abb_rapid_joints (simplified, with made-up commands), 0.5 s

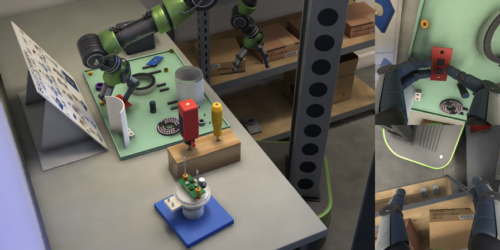R joints 20 -11 38 -22 -58 -30, 116 -246 655, 6 15 -99, 91 40 12, 126, tips 0 -75 146, 12 74 147, -12 74 147. L joints 23 26 47 18 -109 22, 517 360 901, 4 -4 -100, -70 -71 0, 24, tips 0 23 129, 12 -18 130, -12 -18 130. Torso joints 839. Base. Camera 106 1667 1902, 12 -77 -63, -99 -12 -4
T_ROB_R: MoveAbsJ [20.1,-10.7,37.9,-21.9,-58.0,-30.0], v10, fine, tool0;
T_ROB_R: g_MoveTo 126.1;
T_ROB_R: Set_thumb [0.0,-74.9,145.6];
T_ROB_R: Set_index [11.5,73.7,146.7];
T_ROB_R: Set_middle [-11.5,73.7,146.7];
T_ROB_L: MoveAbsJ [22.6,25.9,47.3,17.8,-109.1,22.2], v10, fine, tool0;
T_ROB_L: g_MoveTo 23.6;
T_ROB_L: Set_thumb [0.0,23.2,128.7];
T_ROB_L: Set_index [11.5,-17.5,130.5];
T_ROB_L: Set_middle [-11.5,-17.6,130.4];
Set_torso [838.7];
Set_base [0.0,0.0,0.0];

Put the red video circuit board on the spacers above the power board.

T_ROB_R: MoveAbsJ [20.0,-10.6,37.8,-21.8,-58.0,-29.9], v10, fine, tool0;
T_ROB_R: Set_index [11.5,73.6,146.8];
T_ROB_R: Set_middle [-11.5,73.6,146.8];
T_ROB_L: MoveAbsJ [30.0,14.9,80.7,40.0,-110.4,66.0], v300, fine, tool0;
T_ROB_L: g_MoveTo 8.8;
T_ROB_L: Set_thumb [0.0,20.3,127.6];
T_ROB_L: Set_index [11.5,-15.5,130.2];
T_ROB_L: Set_middle [-11.5,-15.2,129.5];
Set_base [0.1,-0.1,0.0];
